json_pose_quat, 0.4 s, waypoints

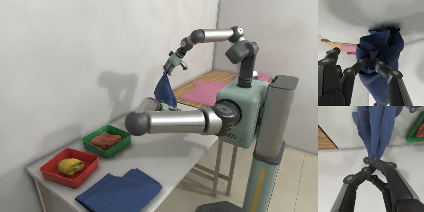R 574 -126 379, 58 0 -81, 0 100 0, 0, tips 0 2 142, 23 -8 141, 0 17 150, -23 -12 140. L 500 -7 164, 19 -85 -50, 98 19 4, 0, tips 0 10 146, 23 -79 145, 0 -8 149, -23 -85 143. Base. Camera -181 1050 764, 52 -75 -41, -82 -57 0
{"right": {"position": [0.574, -0.126, 0.379], "rotation": [0.307, -0.002, 0.952, -0.001], "gripper": 0.000, "thumb": [0.000, 0.002, 0.142], "index": [0.023, -0.008, 0.141], "middle": [0.000, 0.017, 0.150], "ring": [-0.023, -0.012, 0.140]}, "left": {"position": [0.500, -0.007, 0.164], "rotation": [0.396, 0.556, 0.663, -0.306], "gripper": 0.000, "thumb": [0.000, 0.010, 0.146], "index": [0.023, -0.079, 0.145], "middle": [0.000, -0.008, 0.149], "ring": [-0.023, -0.085, 0.143]}, "base": [0.000, 0.000, 0.000]}

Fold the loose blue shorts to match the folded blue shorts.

{"right": {"position": [0.573, -0.135, 0.363], "rotation": [0.300, -0.001, 0.954, 0.002], "thumb": [0.000, 0.020, 0.130], "index": [0.023, -0.009, 0.140], "middle": [0.000, -0.009, 0.140]}, "left": {"position": [0.499, 0.008, 0.184], "rotation": [0.341, 0.616, 0.647, -0.292], "thumb": [0.000, -0.019, 0.130], "index": [0.023, -0.078, 0.145], "middle": [0.000, 0.033, 0.120], "ring": [-0.023, -0.089, 0.140]}}
